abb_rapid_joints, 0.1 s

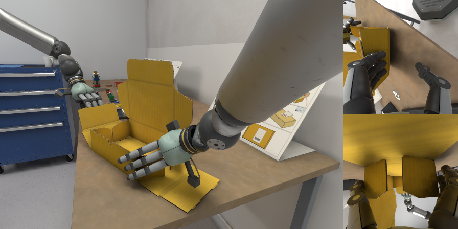R joints 59 61 -96 98 -25 24 -51, 470 -157 42, 8 80 -60, -100 9 0, 126, tips 0 -90 137, 23 89 137, 0 86 139, -23 97 134. L joints 78 61 -109 100 -36 22 40, 474 194 67, -1 -67 -75, 0 75 -67, 65, tips 0 43 145, 23 -40 147, 0 -40 147, -23 -40 147. Torso joints 785. Base. Camera 148 -485 310, 73 62 -31, 65 -76 3
T_ROB_R: MoveAbsJ [58.5,61.3,-96.1,98.0,-25.2,24.2,-51.4], vmax, fine, tool0;
T_ROB_R: g_MoveTo 126.1;
T_ROB_R: Set_thumb [0.0,-90.1,136.5];
T_ROB_R: Set_index [23.0,88.7,137.1];
T_ROB_R: Set_middle [0.0,85.7,139.1];
T_ROB_R: Set_ring [-23.0,97.0,134.1];
T_ROB_L: MoveAbsJ [77.9,61.2,-109.3,100.5,-35.8,22.5,39.8], vmax, fine, tool0;
T_ROB_L: g_MoveTo 65.1;
T_ROB_L: Set_thumb [0.0,42.5,145.3];
T_ROB_L: Set_index [23.0,-40.4,146.6];
T_ROB_L: Set_middle [0.0,-40.3,147.0];
T_ROB_L: Set_ring [-23.0,-40.2,146.6];
Set_torso [785.3];
Set_base [0.0,0.0,0.0];

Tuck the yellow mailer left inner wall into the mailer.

T_ROB_R: MoveAbsJ [58.4,61.1,-96.3,97.6,-25.0,24.3,-51.9], vmax, fine, tool0;
T_ROB_R: Set_thumb [0.0,-88.0,137.9];
T_ROB_R: Set_index [23.0,88.4,137.3];
T_ROB_R: Set_middle [-1.0,85.4,139.3];
T_ROB_R: Set_ring [-23.0,94.3,136.6];
T_ROB_L: MoveAbsJ [78.3,61.1,-107.4,103.6,-35.9,21.3,42.7], vmax, fine, tool0;
T_ROB_L: g_MoveTo 64.8;
T_ROB_L: Set_thumb [0.0,42.2,145.3];
T_ROB_L: Set_index [23.0,-40.9,146.5];
T_ROB_L: Set_middle [0.0,-40.2,147.0];
T_ROB_L: Set_ring [-23.0,-40.1,146.7];
